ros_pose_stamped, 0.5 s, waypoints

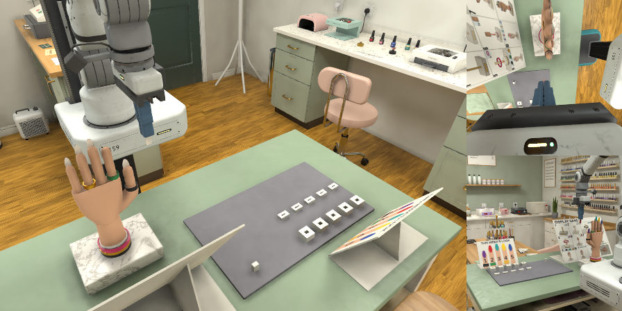R 464 -40 1171, 0 1 -100, -100 1 0, 0. Base. Camera 975 -214 1478, -66 48 -58, 59 81 0
pose: {position: {x: 0.4643, y: -0.0397, z: 1.1713}, orientation: {x: -0.703, y: 0.711, z: 0.001, w: 0.004}}
gripper: {position: 0.0005}
base: {forward: 0.0000, left: 0.0000, turn_left: 0.000}

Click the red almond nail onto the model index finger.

pose: {position: {x: 0.4417, y: -0.1141, z: 1.1927}, orientation: {x: -0.703, y: 0.711, z: 0.000, w: 0.001}}
gripper: {position: 0.0000}
base: {forward: 0.0000, left: -0.0001, turn_left: 0.000}
